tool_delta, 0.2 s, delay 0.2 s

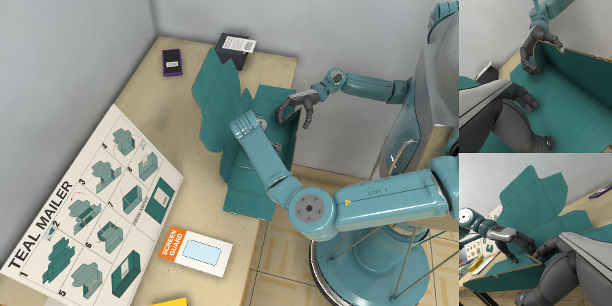R 203 809 752, -24 26 -94, -97 0 25, 63, tips 15 9 124, 21 87 125, 4 87 125. L 85 833 677, 0 100 1, -25 1 -97, 57, tips 15 -13 123, 21 -85 125, 4 -86 125. Base. Camera 1630, 0 79 62, 100 0 0

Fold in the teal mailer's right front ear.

R501506498500500500499t500500500i500497500m500501500 L501502509500500500505t500504500i500500500m500500500 B500500500
